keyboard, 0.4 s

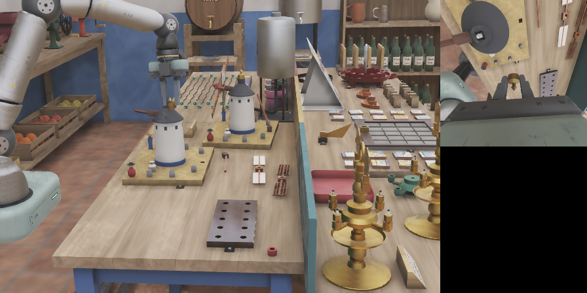R -156 403 1703, 4 97 -22, 97 -9 -22, 25. Base. Camera 647, -1 31 95, 100 3 0

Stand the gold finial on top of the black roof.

> a18 r18 w78 k13 q4 j6 x25
